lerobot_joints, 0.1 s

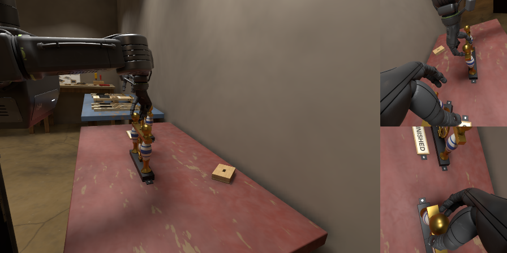R joints 99 -13 -97 75 97 -80 42, 391 179 192, -37 -37 -85, 60 61 -53, 43, tips 13 11 105, 20 67 106, 5 68 106, -9 33 55, -18 33 49. L joints 45 100 -40 98 135 -80 -45, 370 423 277, -22 -19 -96, -64 77 0, 58, tips 12 -4 104, 20 -74 105, 5 -74 105, -8 -34 56, -18 -33 50. Torso joints 719. Camera 336 -674 386, 33 91 -27, 94 -32 7
{"right_j1.pos": 98.8, "right_j2.pos": -12.8, "right_j3.pos": -96.8, "right_j4.pos": 74.9, "right_j5.pos": 97.2, "right_j6.pos": -79.6, "right_j7.pos": 41.9, "right_grip.pos": 54, "right_thumb_x.pos": 12.8, "right_thumb_y.pos": 11.4, "right_thumb_z.pos": 104.6, "right_index_x.pos": 20.0, "right_index_y.pos": 67.4, "right_index_z.pos": 105.6, "right_middle_x.pos": 5.2, "right_middle_y.pos": 67.5, "right_middle_z.pos": 105.7, "right_ring_x.pos": -8.6, "right_ring_y.pos": 33.2, "right_ring_z.pos": 54.7, "right_little_x.pos": -18.2, "right_little_y.pos": 33.4, "right_little_z.pos": 48.9, "left_j1.pos": 44.9, "left_j2.pos": 99.7, "left_j3.pos": -40.0, "left_j4.pos": 98.1, "left_j5.pos": 135.4, "left_j6.pos": -80.1, "left_j7.pos": -44.9, "left_grip.pos": 72, "left_thumb_x.pos": 12.4, "left_thumb_y.pos": -3.9, "left_thumb_z.pos": 104.1, "left_index_x.pos": 19.5, "left_index_y.pos": -74.3, "left_index_z.pos": 105.5, "left_middle_x.pos": 4.9, "left_middle_y.pos": -74.5, "left_middle_z.pos": 105.0, "left_ring_x.pos": -8.3, "left_ring_y.pos": -33.7, "left_ring_z.pos": 55.5, "left_little_x.pos": -17.9, "left_little_y.pos": -33.0, "left_little_z.pos": 50.3, "t1.pos": 719.4}

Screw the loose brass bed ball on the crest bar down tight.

{"right_j1.pos": 98.3, "right_j2.pos": -14.8, "right_j3.pos": -96.2, "right_j4.pos": 72.8, "right_j5.pos": 99.7, "right_j6.pos": -79.2, "right_j7.pos": 7.1, "right_grip.pos": 55, "right_thumb_x.pos": 12.7, "right_thumb_y.pos": 11.5, "right_thumb_z.pos": 104.6, "right_index_x.pos": 19.9, "right_index_y.pos": 67.6, "right_index_z.pos": 105.6, "right_middle_x.pos": 5.2, "right_middle_y.pos": 67.7, "right_middle_z.pos": 105.7, "right_ring_x.pos": -8.7, "right_ring_y.pos": 33.3, "right_ring_z.pos": 54.7, "right_little_x.pos": -18.2, "right_little_y.pos": 33.4, "right_little_z.pos": 49.8, "left_j1.pos": 44.9, "left_j2.pos": 99.7, "left_j3.pos": -39.8, "left_j4.pos": 98.1, "left_j5.pos": 135.4, "left_j6.pos": -80.2, "left_j7.pos": -44.8, "left_grip.pos": 72, "left_thumb_x.pos": 12.6, "left_thumb_y.pos": -3.9, "left_thumb_z.pos": 104.1, "left_index_x.pos": 19.5, "left_index_y.pos": -74.1, "left_index_z.pos": 105.5, "left_middle_x.pos": 4.3, "left_middle_y.pos": -74.0, "left_middle_z.pos": 105.2, "left_ring_x.pos": -8.4, "left_ring_y.pos": -33.8, "left_ring_z.pos": 54.8, "left_little_x.pos": -17.5, "left_little_y.pos": -32.2, "left_little_z.pos": 50.4, "t1.pos": 718.4}
